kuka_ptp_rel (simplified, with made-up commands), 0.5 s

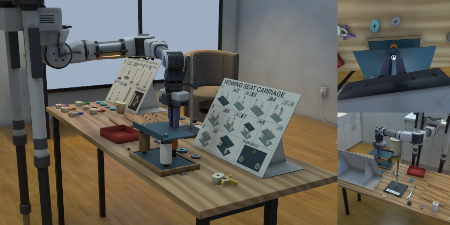R joints 4 94 94 104 87 86 -115, 524 -411 138, 0 1 -100, 14 -99 -1, 12. Torso joints 606. Base. Camera -299 -1731 539, 51 83 -23, 85 -52 0

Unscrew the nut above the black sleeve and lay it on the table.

PTP_REL {A1 -0.09, A2 0.67, A3 0.49, A4 0.17, A5 -0.41, A6 -0.86, A7 -26.46}
GRIP(27.5)
